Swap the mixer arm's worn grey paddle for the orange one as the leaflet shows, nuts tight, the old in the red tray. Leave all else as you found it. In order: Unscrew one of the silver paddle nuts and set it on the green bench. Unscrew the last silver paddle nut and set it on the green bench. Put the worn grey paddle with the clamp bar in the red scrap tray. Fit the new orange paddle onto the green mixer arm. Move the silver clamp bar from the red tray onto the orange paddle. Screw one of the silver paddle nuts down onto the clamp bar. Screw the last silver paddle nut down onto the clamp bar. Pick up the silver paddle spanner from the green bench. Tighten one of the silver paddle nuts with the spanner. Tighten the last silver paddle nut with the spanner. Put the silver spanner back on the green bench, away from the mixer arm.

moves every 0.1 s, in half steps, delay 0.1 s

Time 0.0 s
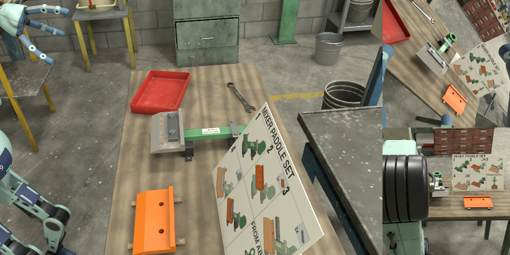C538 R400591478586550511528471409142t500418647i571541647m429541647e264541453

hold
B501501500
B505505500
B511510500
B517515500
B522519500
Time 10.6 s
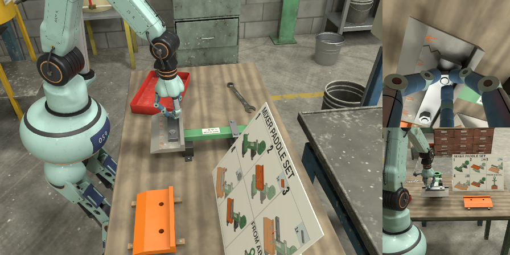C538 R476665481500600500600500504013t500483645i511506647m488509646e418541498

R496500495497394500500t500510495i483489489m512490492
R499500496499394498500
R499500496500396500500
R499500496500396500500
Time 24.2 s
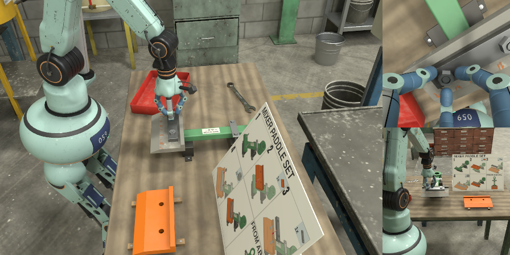C538 R476664480500600500415500447027t500478647i518511647m481511646e417540498

Rt500505500i495497500m505497500
Rt500505500i495497500m505497500
Rt500501500i495497500m505497500
Rt500502499i497498499m502499499
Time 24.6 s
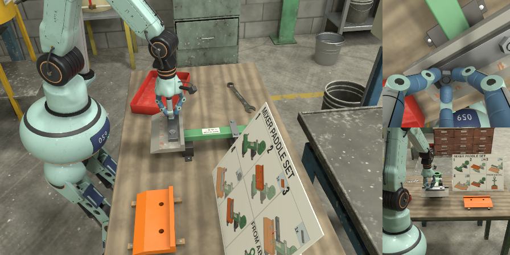C538 R476664480500600500415500447016t500484647i514508647m486508647e417540498

Rt500507496i491495495m508495495
Rt500513494i486492491m514492492
Rt500515493i483490489m517491490
R500500500500498500500
R500500500500484500500m516491490
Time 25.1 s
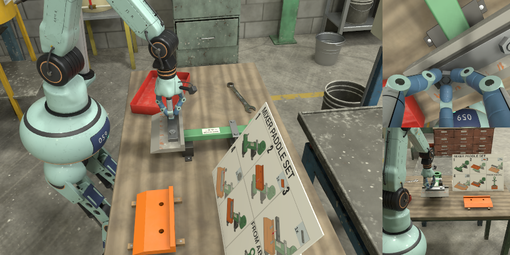C538 R476664480500600500415500447013t500485647i513507647m487507647e417540498

R500500500500466500500
R500500500500436500500
R500500500500410500500
R500500500499396498500
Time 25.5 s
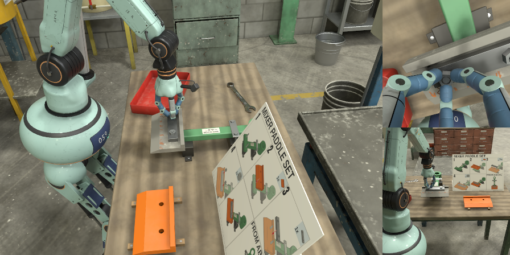C538 R476664480500600500432500426013t500485647i512508647m487507647e417540498

R500500500499396498500
R500500500500396500500
R500500500500396500500
R500500500500394500500
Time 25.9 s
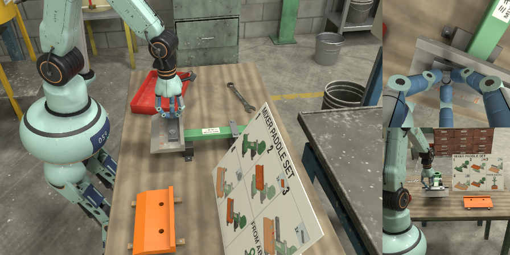C538 R476664480500600500503500400013t500485647i512508647m487507646e417540498

R500500500500396500500
R500500500500396500500
R500500500500398500500
R498500501499396498500
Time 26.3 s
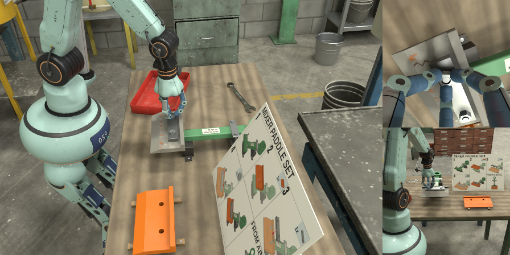C538 R476664480500600501573501432013t500485647i512508647m487507646e418541498

R498500501499394498500i484489489
R499500498500394500500
R500500500498394501500
R500500500498394501500
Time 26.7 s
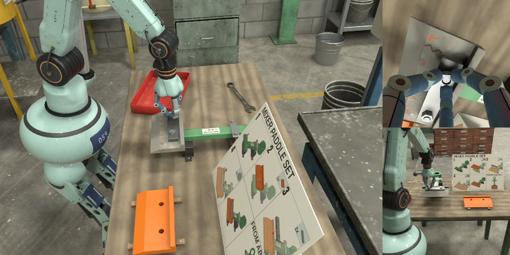C538 R476664480500600500600500503013t500486646i513508647m487508646e418540498

R500498500500394500500
R500498500500396500500
R500500500499396498500
R498500501499396498500
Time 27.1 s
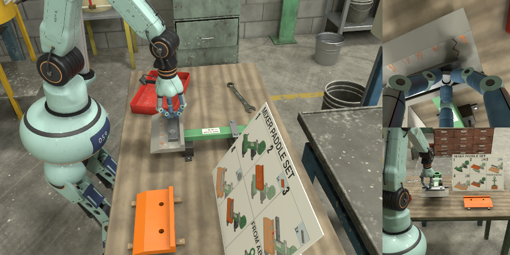C538 R476664480499600500568501573013t500485646i513508647m487507646e418541498

R499498498500396500500
R499500498500396500500
R500500500500396500500i485488490
R500498500499398498500
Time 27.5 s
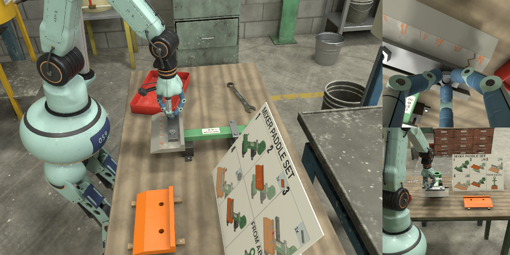C538 R476664480500600500496500600013t500486646i512508646m487508646e417540498

R500500500499394498500
R500500500500394500500
R499498498500402500500
R499500498500440500500
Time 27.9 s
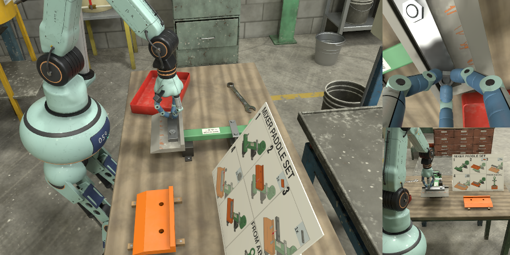C538 R476664480500600500421500561013t500485647i513507646m487508646e417540498

R500500500499478498500
hold
R499500498500500500500t500511495i487490492m514492492
hold
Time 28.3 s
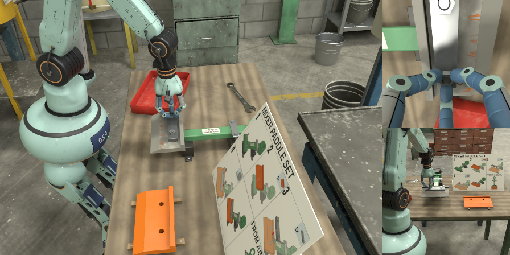C538 R476664480501600500411501546013t500485647i513507646m487507646e417540498

Rt500512494i486490491m515492491
Rt500510495i489492493m512493493
R500500500500504500500t500503499i496497498m504498498
R500500500500508500500t500499500i501500500m499500500
R500500500500520500500t500497500i503502500m497501500
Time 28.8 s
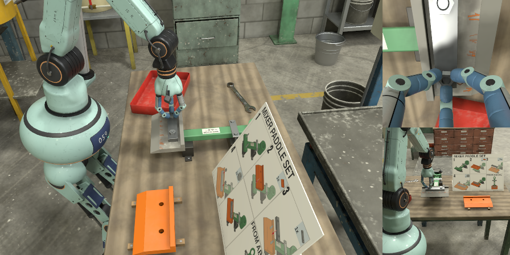C538 R476664480501600500413501549016t500484647i514508647m486508647e417540498

R500500500500536500500t500495500i504502500m496502500
R500500500500564500500t500493500i506504500m494503500
R500500500501590502500t500495500i504503500m496503500
R500500500501600502500t500498500
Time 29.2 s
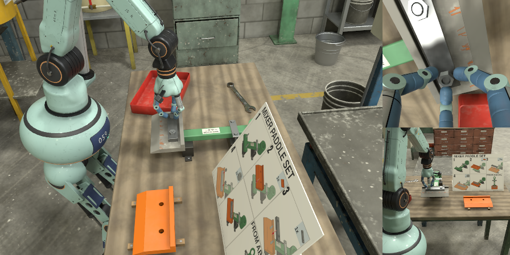C538 R476664480500600499435501576027t500478647i518511647m482510647e417540498

R500500500500604500500i501500500
R500500500500604500500
R500500500501604502500
R500500500501602502500
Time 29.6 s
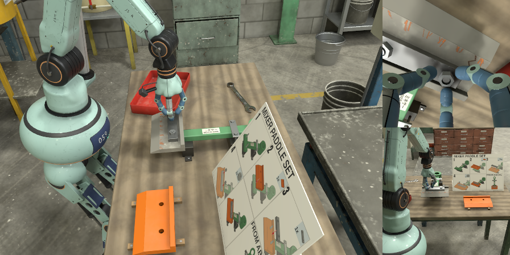C538 R476664480500600499508501600029t500477647i520511647m480512647e417540498

R500500500500604500500
R500500500500604500500
R500500500502604499500
R500500500503606500500
